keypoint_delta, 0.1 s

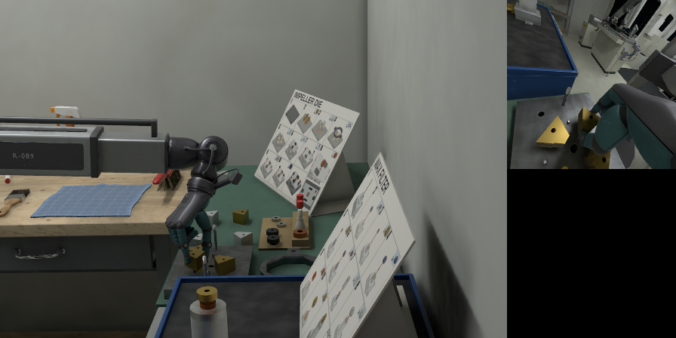R -153 614 1457, 15 98 -16, -75 1 -66, 12, tips 15 23 122, 15 68 123, 7 32 71, -8 28 65, -17 31 56. Base. Camera 1573, -1 28 96, 100 4 0

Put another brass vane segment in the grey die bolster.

R500505500491500493509500508t502522493i503478495m500500500r500500499l500500501 B500500500
